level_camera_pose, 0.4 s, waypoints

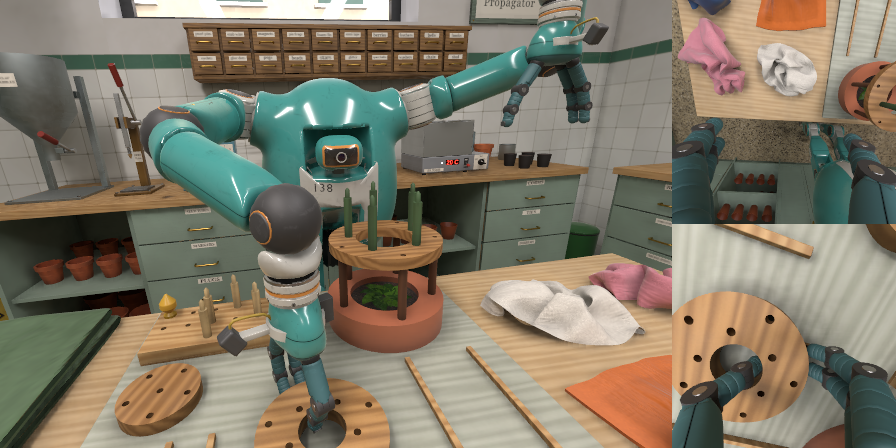R -54 324 310, 0 100 0, -52 0 86, 45, tips 0 -31 146, 12 33 147, -12 31 147. L 380 3 611, 0 100 0, -98 0 -19, 126, tips 0 75 145, 12 -74 147, -12 -74 147. Base. Camera 1160, -1 30 95, 100 4 0
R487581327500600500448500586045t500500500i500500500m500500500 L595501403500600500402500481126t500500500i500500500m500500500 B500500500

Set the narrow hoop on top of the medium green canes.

R487581328501600500448500586028t500519494i500481496m500480495
